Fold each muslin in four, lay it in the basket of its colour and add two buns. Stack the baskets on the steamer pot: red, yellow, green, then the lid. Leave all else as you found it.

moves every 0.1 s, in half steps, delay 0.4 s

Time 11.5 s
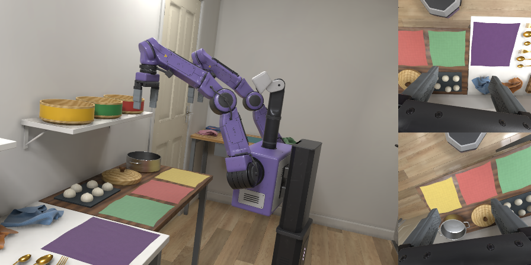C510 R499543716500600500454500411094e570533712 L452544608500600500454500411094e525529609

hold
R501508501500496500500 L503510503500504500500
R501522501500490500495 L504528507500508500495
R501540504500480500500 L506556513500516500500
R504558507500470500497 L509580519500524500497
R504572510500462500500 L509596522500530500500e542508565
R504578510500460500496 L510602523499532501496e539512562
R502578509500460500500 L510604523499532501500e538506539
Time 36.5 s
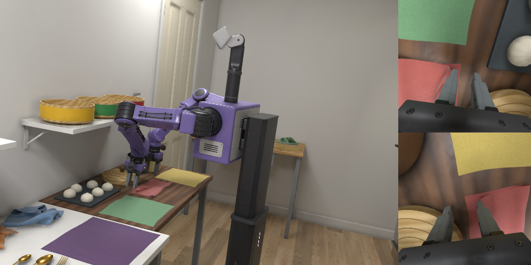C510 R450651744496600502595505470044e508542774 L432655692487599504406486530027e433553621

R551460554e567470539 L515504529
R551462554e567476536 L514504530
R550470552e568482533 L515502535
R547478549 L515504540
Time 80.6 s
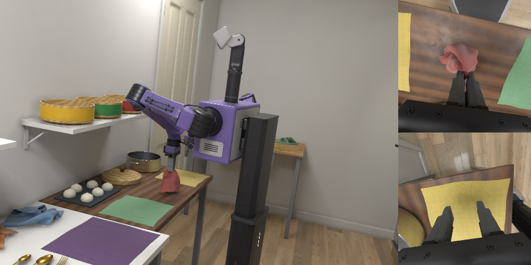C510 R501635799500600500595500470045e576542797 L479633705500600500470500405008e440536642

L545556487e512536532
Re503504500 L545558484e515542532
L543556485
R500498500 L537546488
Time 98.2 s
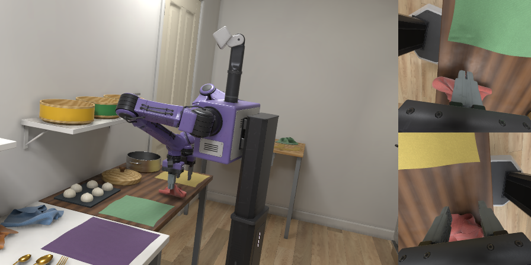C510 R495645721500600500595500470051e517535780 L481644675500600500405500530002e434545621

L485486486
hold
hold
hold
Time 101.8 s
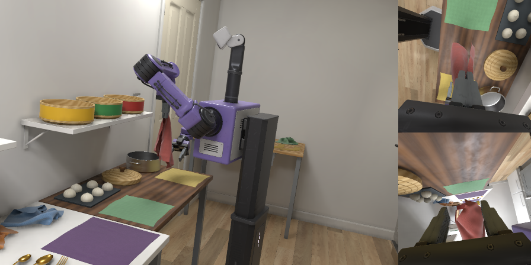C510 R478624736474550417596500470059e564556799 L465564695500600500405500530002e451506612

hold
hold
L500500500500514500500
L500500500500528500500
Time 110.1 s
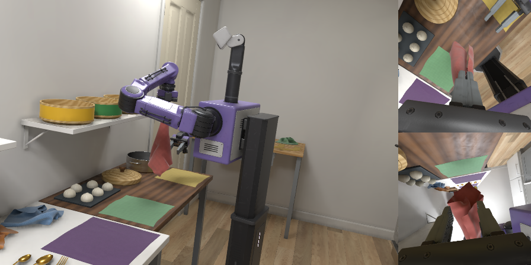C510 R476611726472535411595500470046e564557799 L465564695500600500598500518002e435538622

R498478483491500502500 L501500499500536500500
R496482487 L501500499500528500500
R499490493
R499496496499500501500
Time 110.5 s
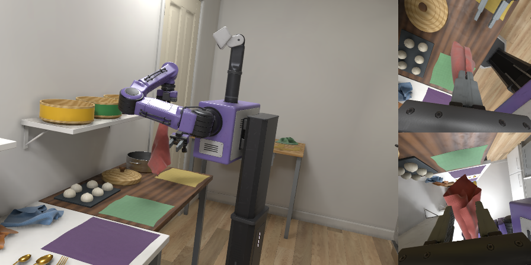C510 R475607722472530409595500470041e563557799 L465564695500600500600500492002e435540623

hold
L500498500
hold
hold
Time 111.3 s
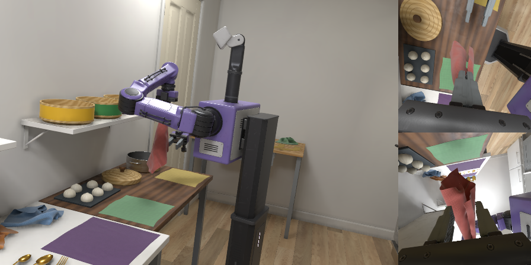C510 R475604719471526408595500470041e562557799 L465564695500600500596500474002e435540623

hold
hold
hold
hold
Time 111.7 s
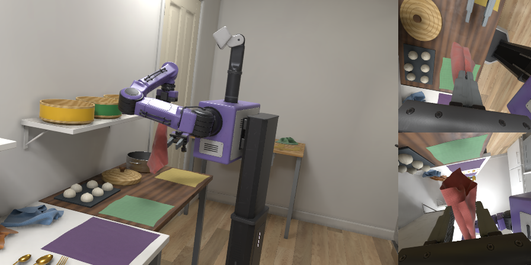C510 R475604719471526408595500470041e562557799 L465564695500600500596500474002e435540623

hold
hold
R499496493
R497494481
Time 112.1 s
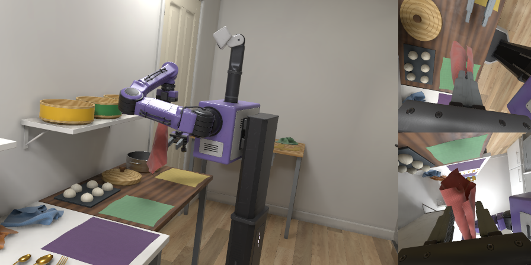C510 R475604719471526408595500470041e562557799 L465564695500600500596500474002e435540623

R495490467
R492488456
R491486451
R490488450
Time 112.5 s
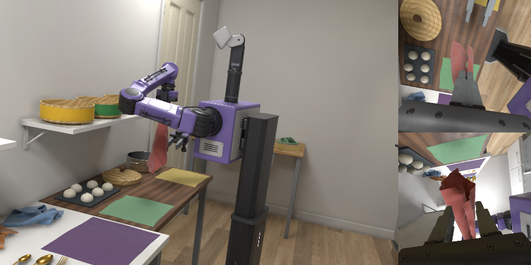C510 R475603719471526408595500470041e562557799 L465564695500600500596500474002e435540623

R488492451
R486498451
R486502451
R484504452
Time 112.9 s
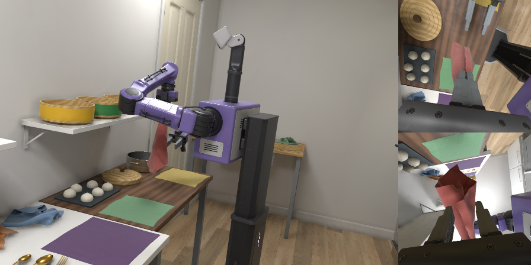C510 R474602713471526408596500470041e559557799 L465564695500600500596500474002e435540623

R488504460
R490504468
hold
R498502491
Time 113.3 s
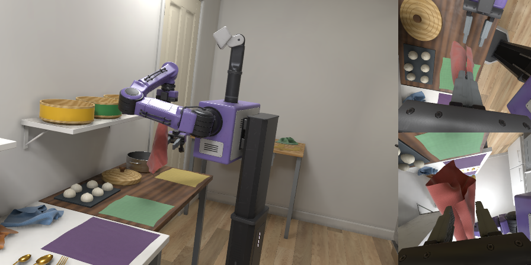C510 R471601704471526408596500470041e552557798 L465564695500600500596500474002e435540623

hold
R500500500
hold
hold
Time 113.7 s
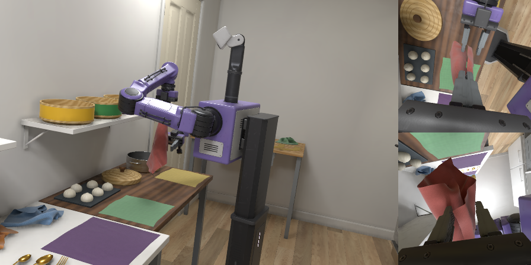C510 R470602698471526408596500470041e547558797 L465564695500600500596500474002e435540623

hold
hold
hold
hold
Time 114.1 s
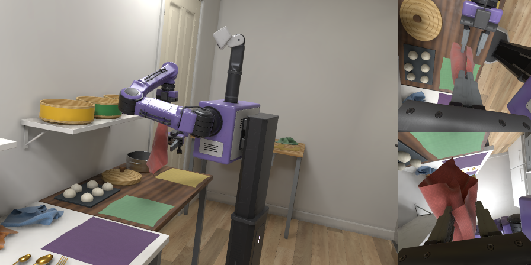C510 R469602698471526408595500470041e547558797 L465564695500600500596500474002e435540623

hold
R501500499500500500484
R501500499500500500469
hold
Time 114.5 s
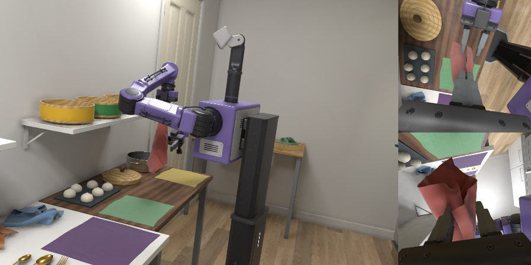C510 R469602698471526408595500470041e547558797 L465564695500600500596500474002e435540623

R503500500500500500495
R504500499500500500495
hold
hold
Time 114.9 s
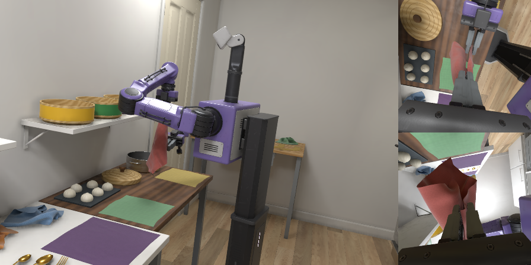C510 R470602698471526408595500470010e547558797 L465564695500600500596500474002e435540623

R501500499
hold
R503500500
hold
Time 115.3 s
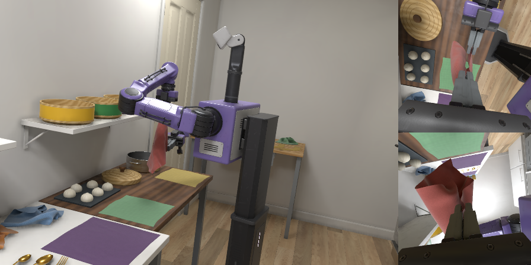C510 R470602697471526408595500470006e547558797 L465564695500600500596500474002e435540623

hold
hold
hold
hold
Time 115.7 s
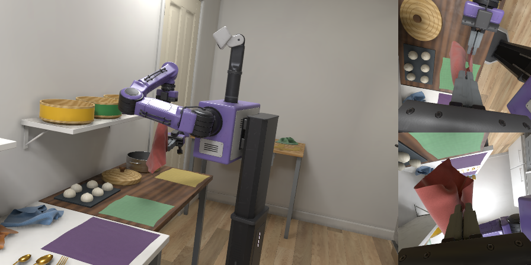C510 R470602697471526408595500470006e547558798 L465564695500600500596500474002e435540623

R500498503503500497500 L500502500500494500500
R501498507506500497500 L499504499500486500500
R502498511510500496500 L500506497500476500500
R503498516514500495500 L499508496500468500500
R503498519517500495500 L499510496500462500500
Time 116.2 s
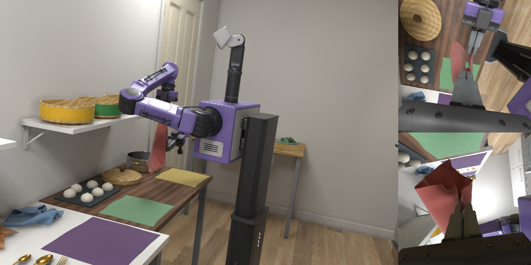C510 R470602697471526408595500470006e547558798 L465564695500600500596500474002e435540623

R503498521517500495500 L497510494500460500500
R503498521517500495500 L500510494500460500500
R503496521516500494500 L499508496500460500500
R503496521516500494500 L499510496500462500500
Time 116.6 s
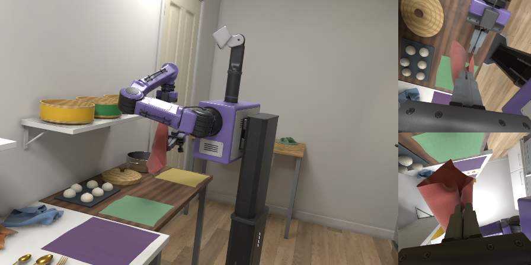C510 R471601699472531409595500470006e548554798 L465565694500600500599500486002e435539622

R503496521516500494500 L499510496500462500500
R503498521517500495500 L499510496500460500500e501496489
R505498520517500495500 L499510496500460500500
R505498520519500494500 L499510496500460500500
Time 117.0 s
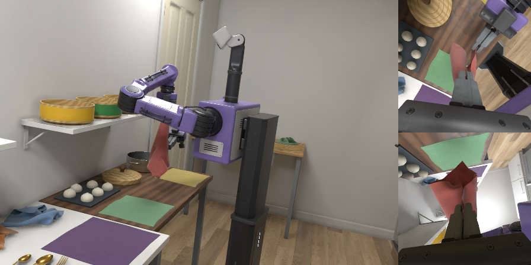C510 R471601703473541413595500470006e548547798 L465567694500600500599500510002e435537619

R503496519519500494500 L499510496500460500500
R503496519517498495500 L499510496500460500500
R503496519517498495500 L499512496500460500500
R503496519516500494500e500472492 L499512496500462500500
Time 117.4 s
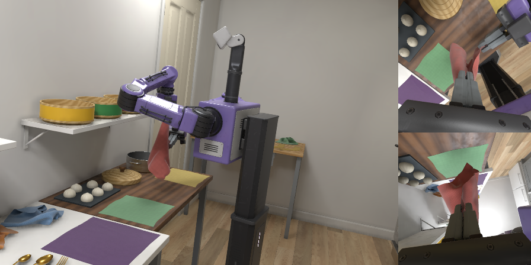C510 R472600707474550418595500470006e549540797 L464569693500600500594500533002e435536617

R500494518516500494500 L499514496500462500500
R502496517516500494500 L499514496500460500500e500498492
R502494517519500494500 L499514496500460500500
R503494519522500494500 L499516496500460500500
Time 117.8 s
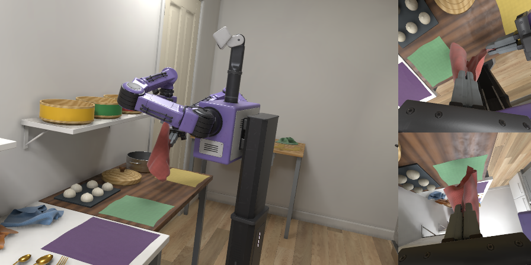C510 R472600710476559423596500470006e549534795 L464571692500600500583500555002e436534615

R505494520526500493500 L499518496500460500500
R503494521530500492500 L500520494500460500500
R503492521533500489500 L499522496500460500500
R503492521535500488500 L499524496500462500500
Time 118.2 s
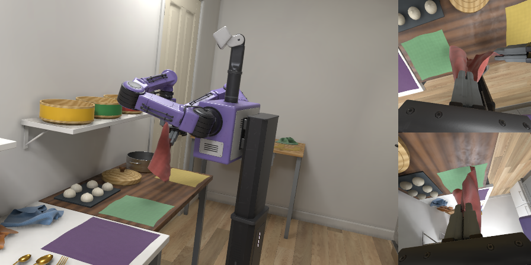C510 R473599713478568430595500470006e549528794 L464573691500600500568500574002e436533613

R505490520535500488500 L499526496500462500500e500504494
R503490519535500488500 L499526496500460500500e499506493
R503490519534500491500 L499528496500460500500
R503488519534500491500 L499528496500460500500
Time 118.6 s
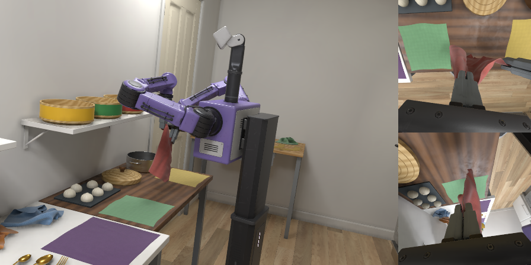C510 R473598717482579442595500470006e548518788 L464577691500600500548500588002e437532612

R505488517534500491500 L499530496500462500500
R503486516535500488500 L499528496500460500500
R503488516535500488500 L499528496500460500500
R502486517533500489500 L499528496500460500500
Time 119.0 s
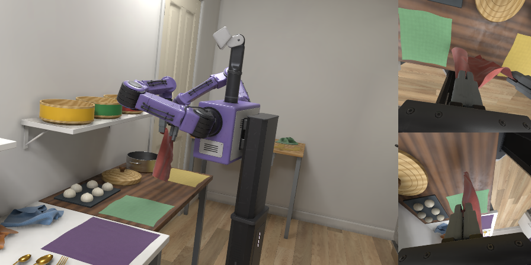C510 R474596720488591460595500470006e545507780 L463581690500600500526500597002e437532611

R503486519533500489500 L499528496501462501500e499506496
R505488514527500492500 L500524497500468500500
R504490510523500493500 L500518497500476500500
R501494507 L499512499500486500500
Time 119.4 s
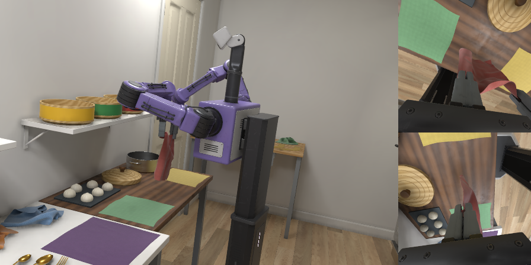C510 R475594723494598480595500470006e542498769 L463586689500600500502500600002e437532610

hold
L500500500500498500500
hold
hold
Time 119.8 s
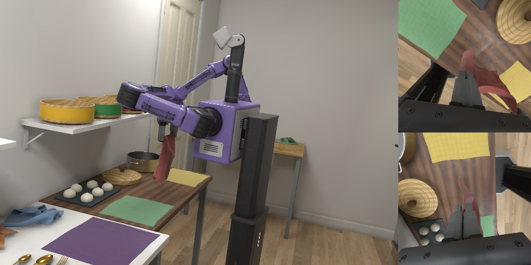C510 R475592726499600498595500470006e539492759 L463591689500600500481500598002e437533609

L500500500
hold
hold
hold
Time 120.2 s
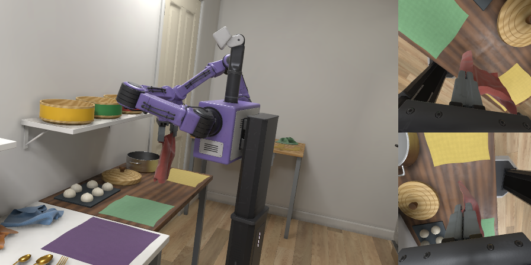C510 R475591727500600500595500470006e539492758 L463592689500600500479500598002e437533609

hold
hold
hold
L500500500500492500500
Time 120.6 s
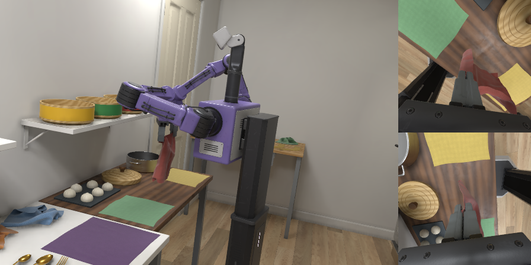C510 R475591727500600500595500470006e539492758 L463592689500600500479500598002e437533609

R500500503 L499500499500482500500
R500500506 L496500498500470500500
R498500507 L496498498500462500500
R498500507 L495498497500458500500e504488496
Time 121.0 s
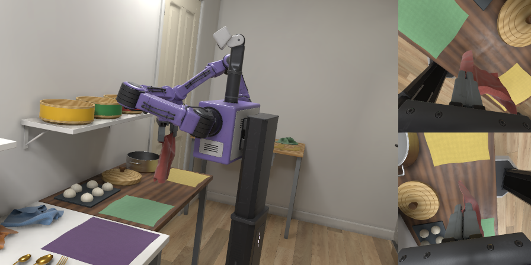C510 R475591727500600500595500470006e539492758 L463592689500600500479500598002e437533609

R498500507 L495500497500456500500
R500500508 L495500497500456500500
R498500507 L495500497500454500500
R500500508 L496500496500454500500
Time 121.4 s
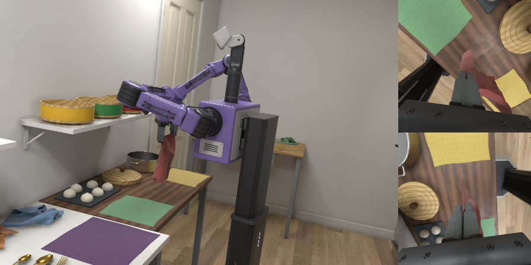C510 R475591727500600500595500470006e539492758 L462592688500600500464500593002e437531608

R498500507 L496500496500454500500e506488495
R500498508 L496500496500456500500
R498498507 L495498497500456500500
R498498507 L495500497500456500500
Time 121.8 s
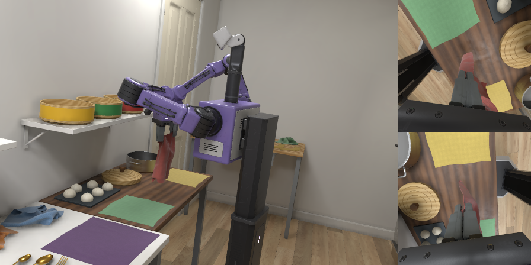C510 R475592729500600500595500470006e539492759 L461592688500600500441500581002e438528608

R498500507 L496500498500456500500
R498500507 L496500498500464500500e506490500
R500500506 L497498500500472500500
L499500499500484500500
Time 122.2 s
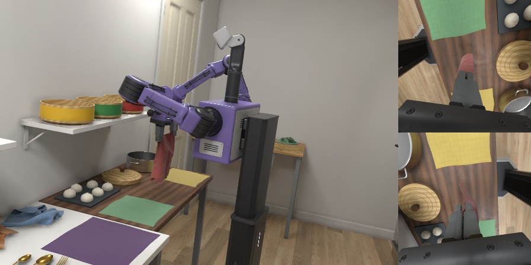C510 R474591730500600500595500470006e540492759 L461592687500600500421500561002e439526607

L499500499500492500500
hold
R500500500
hold
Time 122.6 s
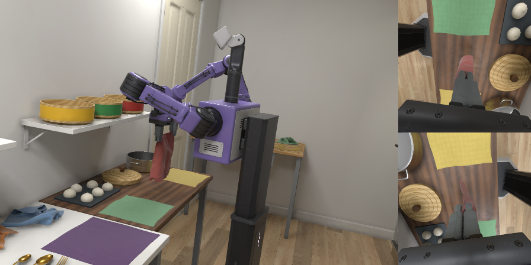C510 R474591731500600500595500470006e540493760 L460592687500600500409500542002e441523606

hold
hold
hold
hold
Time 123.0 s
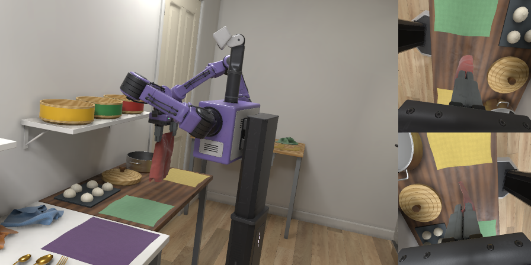C510 R474591731500600500595500470006e540493760 L460592687500600500408500538002e441523606

hold
hold
hold
R497502505 L496502498500498500500
R492504510 L489502497500496500500
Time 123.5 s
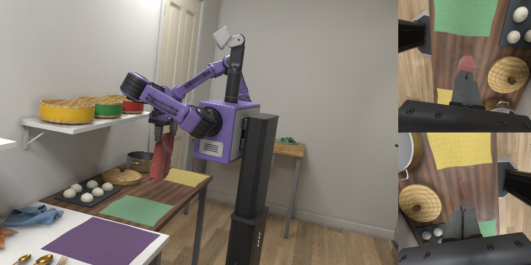C510 R474591731500600500595500470006e540493760 L460592687500600500408500538002e441523606

R486506518 L480506496500494500500
R482508522 L472508496500492500500
R479508524 L469510496500490500500
R478508523 L468510494500490500500
R482508519 L475508496500492500500
